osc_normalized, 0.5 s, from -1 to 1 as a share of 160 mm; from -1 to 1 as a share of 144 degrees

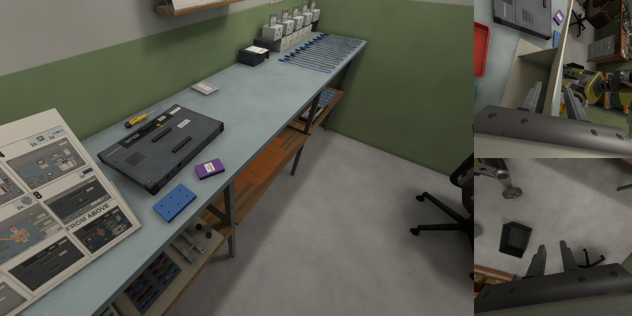R 341 -499 976, 0 0 -100, 100 -8 0, 27. L 306 470 1101, 2 -66 -75, -64 -59 50, 45. Base. Camera 120 -2 1314, 69 -2 -72, -3 -100 0

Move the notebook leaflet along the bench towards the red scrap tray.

[0.000, 0.000, 0.000, 0.000, 0.000, 0.000, 0.50, -0.008, 0.122, 0.138, 0.000, 0.000, 0.000, 0.19, 0.000, 0.000, 0.000]
